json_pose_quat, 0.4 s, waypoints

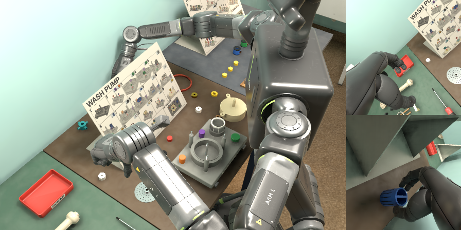R 543 -339 879, 27 1 -96, 1 100 1, 43, tips 15 18 124, 24 76 125, 6 76 125, -10 40 66, -21 39 60. L 424 251 1142, 0 0 -100, -77 64 0, 62, tips 15 -8 124, 24 -85 125, 6 -86 125, -10 -40 66, -21 -39 59. Base. Camera 233 805 1927, 6 -69 -72, -100 -9 1
{"right": {"position": [0.543, -0.339, 0.879], "rotation": [0.139, 0.003, 0.990, 0.003], "gripper": 0.043, "thumb": [0.015, 0.018, 0.124], "index": [0.024, 0.076, 0.125], "middle": [0.006, 0.076, 0.125], "ring": [-0.010, 0.040, 0.066], "little": [-0.021, 0.039, 0.060]}, "left": {"position": [0.424, 0.251, 1.142], "rotation": [0.001, -0.426, 0.905, -0.002], "gripper": 0.062, "thumb": [0.015, -0.008, 0.124], "index": [0.024, -0.085, 0.125], "middle": [0.006, -0.086, 0.125], "ring": [-0.010, -0.040, 0.066], "little": [-0.021, -0.039, 0.059]}, "base": [0.000, 0.000, 0.000]}

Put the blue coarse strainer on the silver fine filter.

{"right": {"gripper": 0.022, "thumb": [0.015, 0.019, 0.125], "index": [0.024, 0.075, 0.125], "middle": [0.006, 0.068, 0.125]}, "left": {"gripper": 0.063, "index": [0.024, -0.086, 0.125]}}
